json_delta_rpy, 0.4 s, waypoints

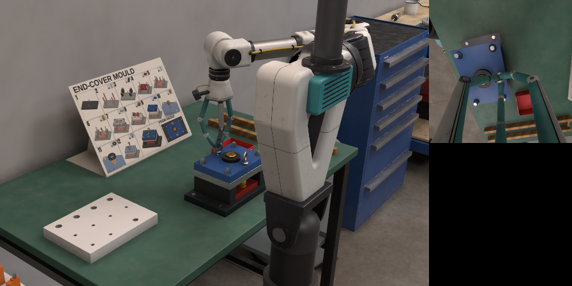R 446 -320 997, 0 0 -100, 74 -68 0, 0, tips 0 -6 198, 7 -2 197, -4 4 198. Base. Camera -494 964 1735, 54 -73 -42, -80 -60 3

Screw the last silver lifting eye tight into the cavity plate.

{"arm": {"position": {"x": -0.7, "y": -1.3, "z": 0.5}, "rotation": {"roll": -0.3, "pitch": 0.0, "yaw": -59.4}, "grip": 0.06, "thumb": {"thumb_x": 0.0, "thumb_y": 13.1, "thumb_z": -5.0}, "index": {"index_x": -19.0, "index_y": -5.0, "index_z": -6.9}, "middle": {"middle_x": 15.1, "middle_y": -12.0, "middle_z": -8.0}}, "base": {"forward": 0.1, "left": -0.1, "turn_left": 0.0}}
